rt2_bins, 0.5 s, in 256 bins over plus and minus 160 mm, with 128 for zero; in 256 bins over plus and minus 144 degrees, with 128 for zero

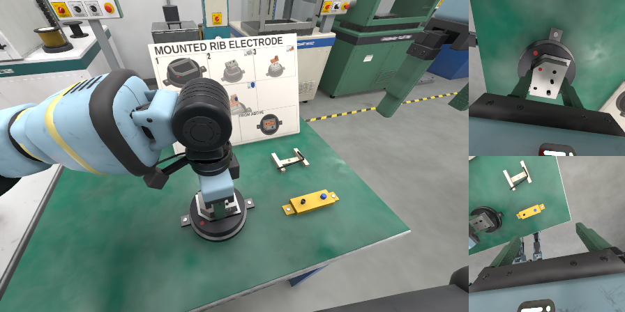R 397 -310 266, 0 0 -100, 0 -100 0, 110. L 411 -3 59, 0 -1 -100, 99 14 0, 54. Base. Head -8 46. Camera 215 -12 393, 69 -10 -72, -15 -99 0

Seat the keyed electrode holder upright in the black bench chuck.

0 128 128 128 128 128 128 0 128 128 127 128 128 128 153 128 128 128 128 128
